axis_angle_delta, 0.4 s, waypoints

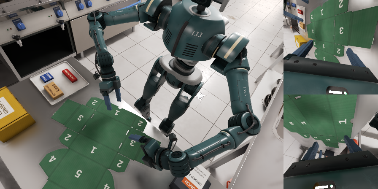R 489 -59 113, 22 53 -82, -88 -25 -40, 84. L 570 175 123, 2 -70 -71, 0 71 -70, 110. Base. Camera 798 281 806, -51 -33 -79, -67 73 13

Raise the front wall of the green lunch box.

right position: 5.7 2.2 -2.8; rotation: -0.13 0.93 0.35 8.7; gripper: 4.6
left position: 0.0 0.0 0.0
base: 0.0 0.0 0.0
